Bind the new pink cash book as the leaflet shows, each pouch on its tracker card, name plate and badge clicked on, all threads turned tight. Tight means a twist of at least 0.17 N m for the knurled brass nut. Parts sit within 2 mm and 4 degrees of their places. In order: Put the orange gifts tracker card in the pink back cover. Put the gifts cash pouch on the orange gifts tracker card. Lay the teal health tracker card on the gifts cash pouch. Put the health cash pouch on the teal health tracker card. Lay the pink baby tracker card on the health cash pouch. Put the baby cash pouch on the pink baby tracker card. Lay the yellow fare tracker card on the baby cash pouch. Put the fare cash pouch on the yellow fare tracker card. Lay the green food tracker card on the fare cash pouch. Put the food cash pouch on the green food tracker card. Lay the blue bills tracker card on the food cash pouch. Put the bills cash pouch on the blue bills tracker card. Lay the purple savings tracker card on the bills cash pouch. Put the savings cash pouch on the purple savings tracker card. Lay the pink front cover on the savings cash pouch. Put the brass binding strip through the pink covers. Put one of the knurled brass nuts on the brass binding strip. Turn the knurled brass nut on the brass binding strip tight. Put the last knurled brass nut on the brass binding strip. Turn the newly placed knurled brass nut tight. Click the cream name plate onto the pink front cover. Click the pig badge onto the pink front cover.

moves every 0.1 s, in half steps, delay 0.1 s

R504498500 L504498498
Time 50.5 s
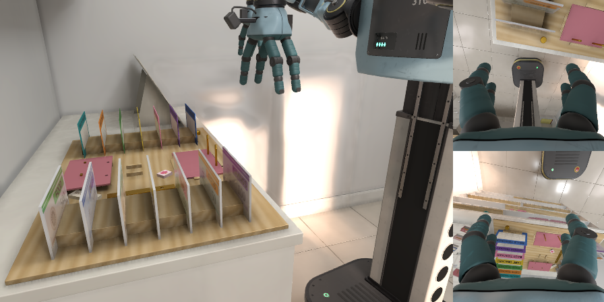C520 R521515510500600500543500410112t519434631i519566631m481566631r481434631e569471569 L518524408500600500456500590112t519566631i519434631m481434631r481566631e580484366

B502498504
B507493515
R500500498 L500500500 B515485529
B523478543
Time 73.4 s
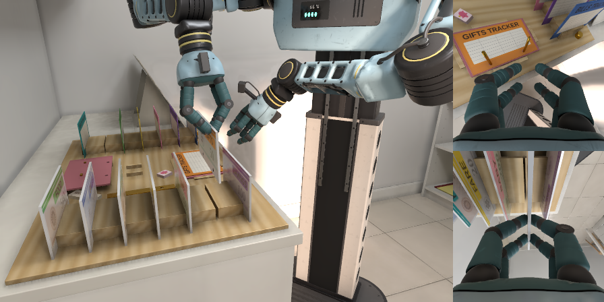C520 R488538392519595475595489529000t519494629i519507630m481507630r481494630e448484476 L505566459438571533521475594019t519518631i519482631m481482631r481518631e579516377

R475472565513500454500
R476492568514500452500
R476506568514500452500
R476516568517500451500
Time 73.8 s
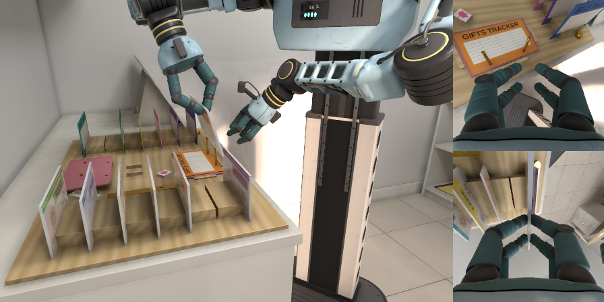C520 R484535403544588482588462527000t519494629i519507630m481507630r481494630e447483488 L504566459438572533521475594019t519518631i519482631m481482631r481518631e579516377

R474522567516500453500
R474526567516500453500
R476528568514500452500
R476528568514500452500
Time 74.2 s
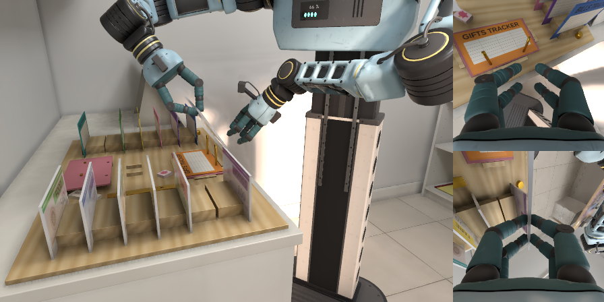C520 R480539413564576489576439523000t519494629i519507630m481507630r481494630e448484494 L505566459438571533521475594019t519518631i519482631m481482631r481518631e579516377

R476528568513500454500
R476528568515500454500
R478528569515498454500
R478528569516498453500
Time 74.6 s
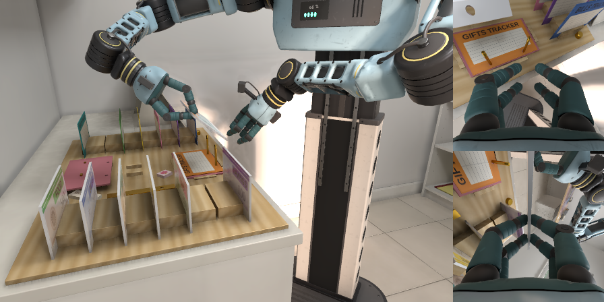C520 R476544426584554495554417516000t519494629i519507630m481507630r481494630e449487498 L505566459438572533521475594019t519518631i519482631m481482631r481518631e579516377

R478530569514498452500
R480538565513500454500
R481548561514500458500
R485558552511500466500
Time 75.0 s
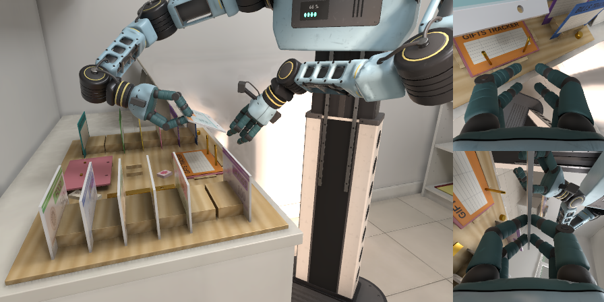C520 R472548436595532498532406510000t519494629i519507630m481507630r481494630e450491497 L504566459438572533521475594019t519518631i519482631m481482631r481518631e579516377

R489566541508500473500t500531476i500455453m500455452
R494564526506500483500
R501556513
R504540506e507522471
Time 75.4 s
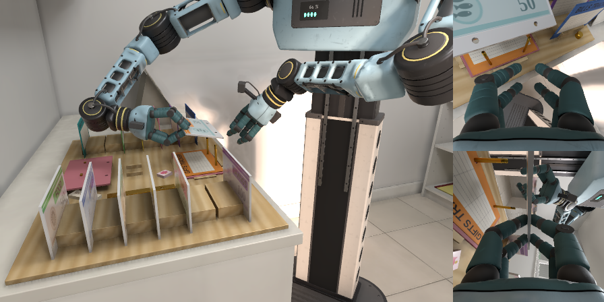C520 R470558443599517499517402505000t519494629i519507630m481507630r481494630e452500491 L504566459438572533521475594019t519518631i519482631m481482631r481518631e579516377

hold
hold
R502500501
hold
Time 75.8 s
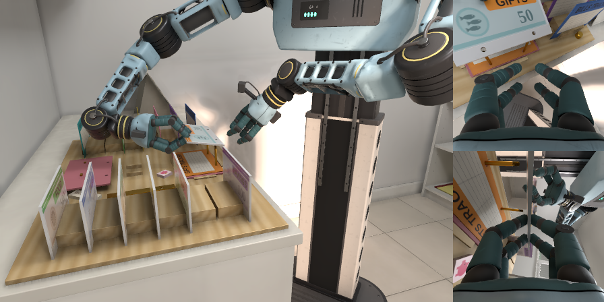C520 R470562443599517499517402505000t519494629i519507630m481507630r481494630e453502488 L505566459438572533521475594019t519518631i519482631m481482631r481518631e579516377

hold
R502500501
R501504498499500497500
R499508497500500496500
R500510496500500496500
R500510496500500496500
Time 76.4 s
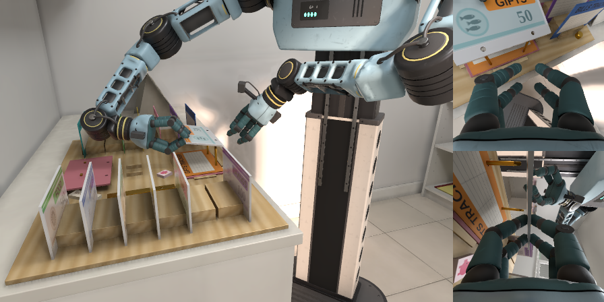C520 R470563443599516499516401505000t519494629i519507630m481507630r481494630e453503486 L505566459438572533521475594019t519518631i519482631m481482631r481518631e579516377

R501510496
R503512499
R503512499
R504512501499500504500
